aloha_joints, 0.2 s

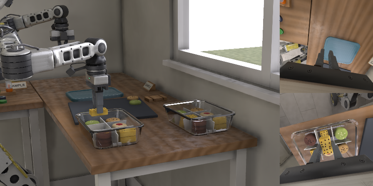R joints 112 104 -111 123 -93 93 28, 282 -433 889, 1 1 -100, 14 99 1, 33. L joints 95 59 -80 107 96 -103 -50, 420 272 982, 0 0 -100, 99 -15 0, 15. Torso joints 353. Base. Camera -290 -1747 1268, 48 85 -22, 87 -49 -3
[1.654, 1.032, -1.394, 1.860, 1.680, -1.795, -0.874, 0.14, 1.963, 1.808, -1.932, 2.148, -1.629, 1.630, 0.496, 0.30, 0.353, 0.000, 0.000, 0.000]

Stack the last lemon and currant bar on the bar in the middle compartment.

[1.652, 1.033, -1.395, 1.860, 1.679, -1.794, -0.874, 0.14, 1.998, 1.838, -1.989, 2.153, -1.662, 1.624, 0.475, 0.29, 0.354, 0.000, 0.000, 0.000]
